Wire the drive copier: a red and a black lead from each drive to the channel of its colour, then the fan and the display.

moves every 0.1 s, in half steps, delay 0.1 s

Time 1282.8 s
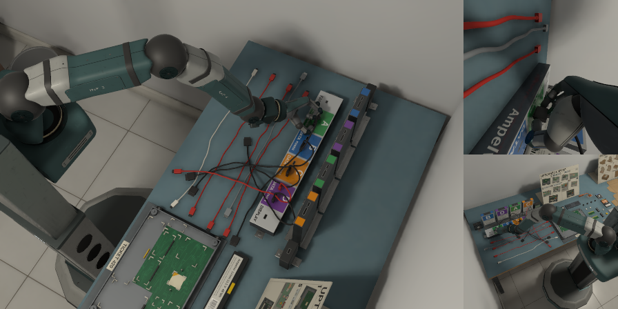C563 R538846446569560460552497585015t517526606i517568608m506544575e444735431

R467456520503496500500m500500499
R456442526503496500500
R452438528503496500500
R467458517501496501500
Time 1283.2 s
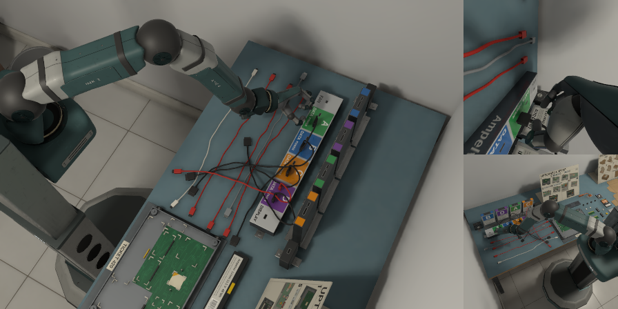C563 R530835451570561463550495587015t517526606i517568608m506544575e441721434

hold
hold
hold
R523524490498502504500t500498501i500502500
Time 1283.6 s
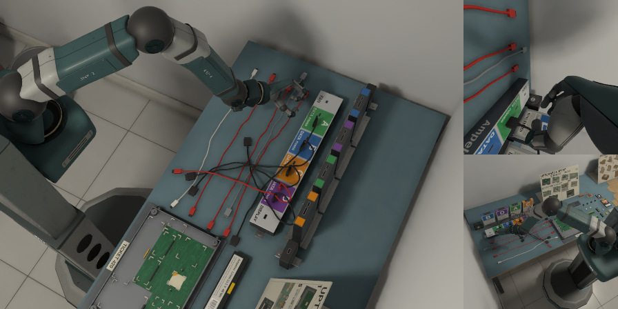C563 R527832452570562464549495587015t517526606i517568608m506544574e440719434

R545546478498506507500
R551554473497506508500
R542546475498504507500
R529532481498504504500
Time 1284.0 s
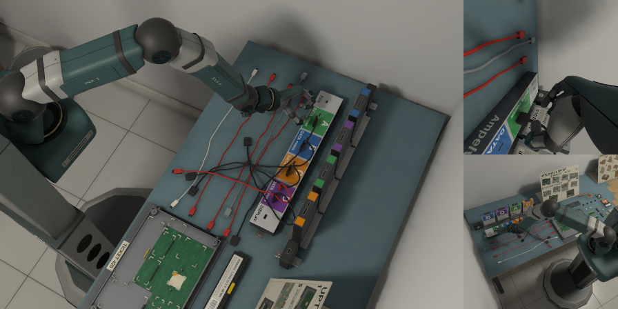C563 R535841447565565461552499585017t517524607i517570608m506544574e444730431

R520524487
R513514493499502501500
hold
R500500500500500500500
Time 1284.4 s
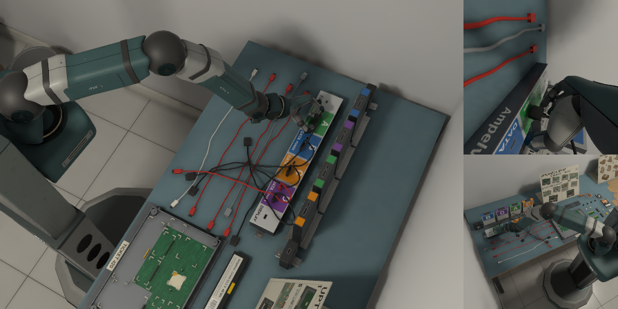C563 R539845445564565459554501584017t517524607i517570608m506544574e444734430

Rt500506500i500495500
hold
Ri500495500
Rt500498499i501494499
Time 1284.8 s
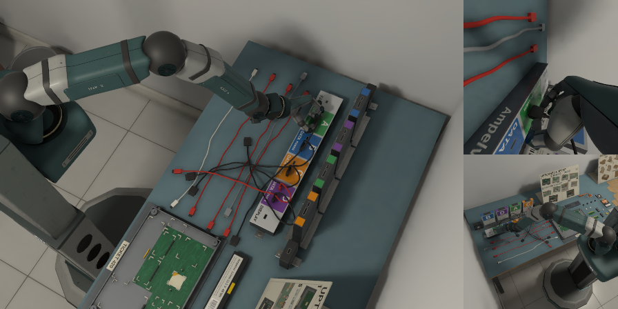C563 R539845445564565459554501584012t517528607i517566608m506544574e444734430

Ri501494500
hold
Rt500502499i500498499
Rt501507498i501494497m500500498
